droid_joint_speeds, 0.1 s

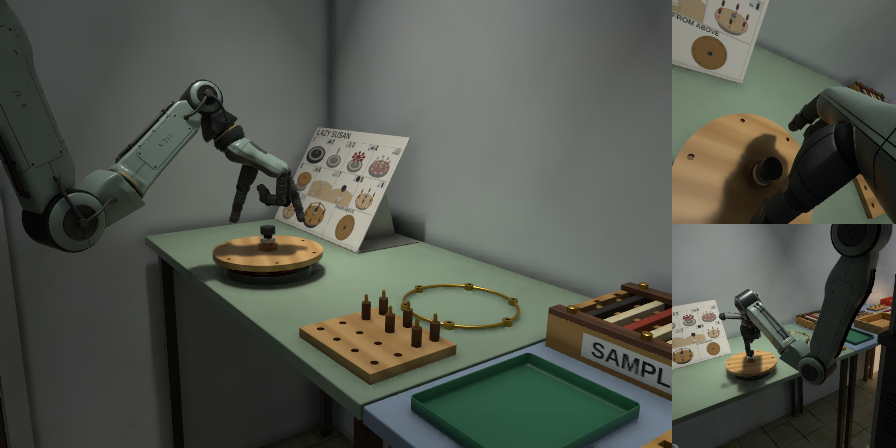R joints -15 11 117 -29 -101 39, 581 49 122, 0 0 -100, 81 -59 0, 82, tips 19 -13 148, 19 125 148, 8 52 90, -13 48 79. Torso joints 610. Base. Camera -20 -947 380, 60 77 -23, 79 -62 1

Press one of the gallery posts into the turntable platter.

[0.09, -0.03, 0.03, 0.04, 0.03, -0.06, 0.35, 0.000, 0.072, 0.008, 0.001, -0.095, 0.020, 0.000, 0.000, 0.000, 0.000, 0.000, 0.000, 0.000, 0.000, 0.000, 0.00]
